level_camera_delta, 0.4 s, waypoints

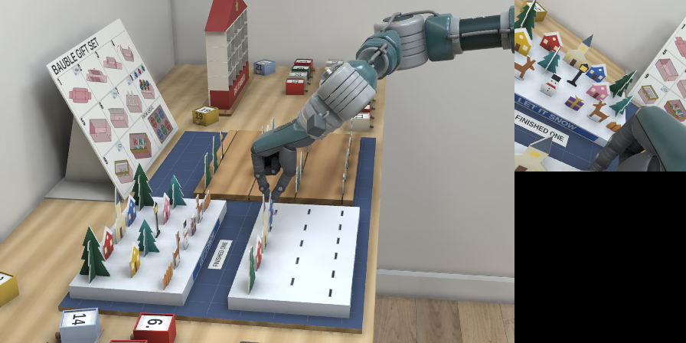R 8 552 1206, -10 99 3, -94 -11 32, 0, tips 15 38 123, 17 50 125, 7 45 63, -10 43 56, -22 42 51. Base. Camera 654, -1 39 92, 100 2 0

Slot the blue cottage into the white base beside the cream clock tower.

R498503500499498499500t501508498i502492497m500499501r500500500l500500500 B500500500
